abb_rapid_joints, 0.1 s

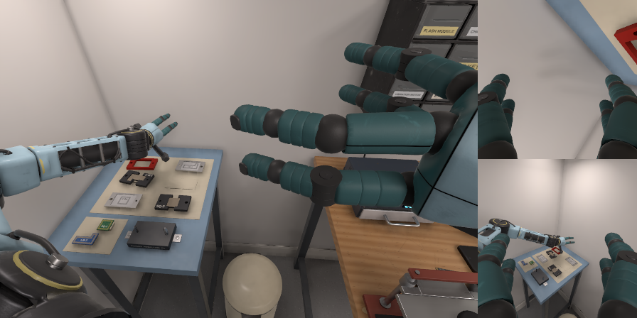R joints 71 20 -33 139 66 -66 119, 296 86 499, 25 96 -10, 96 -25 10, 112, tips 19 -66 131, 19 66 131, -19 66 131, -19 -66 131. L joints 20 87 -41 90 12 -35 37, 549 648 135, 73 53 -43, -68 49 -55, 112, tips 19 66 131, 19 -66 131, -19 -66 131, -19 66 131. Torso joints 674. Base. Camera 125 48 582, 65 41 -64, 53 -85 0
T_ROB_R: MoveAbsJ [70.9,19.6,-33.4,139.2,66.4,-66.2,119.0], vmax, fine, tool0;
T_ROB_R: g_MoveTo 111.7;
T_ROB_R: Set_thumb [18.6,-65.9,131.2];
T_ROB_R: Set_index [18.6,65.7,131.2];
T_ROB_R: Set_middle [-18.6,65.7,131.2];
T_ROB_R: Set_ring [-18.6,-65.7,131.2];
T_ROB_L: MoveAbsJ [20.3,87.2,-40.6,89.7,12.5,-35.0,37.4], vmax, fine, tool0;
T_ROB_L: g_MoveTo 111.7;
T_ROB_L: Set_thumb [18.6,66.1,131.1];
T_ROB_L: Set_index [18.6,-66.1,131.0];
T_ROB_L: Set_middle [-18.6,-66.0,131.1];
T_ROB_L: Set_ring [-18.6,66.1,131.0];
Set_torso [673.7];
Set_base [0.0,0.0,0.0];

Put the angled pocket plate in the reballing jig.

T_ROB_L: MoveAbsJ [19.4,90.3,-41.0,87.0,39.3,-35.4,51.8], vmax, fine, tool0;
T_ROB_L: Set_index [18.6,-66.2,131.0];
T_ROB_L: Set_middle [-18.6,-66.2,131.0];
Set_base [0.0,-0.1,0.0];
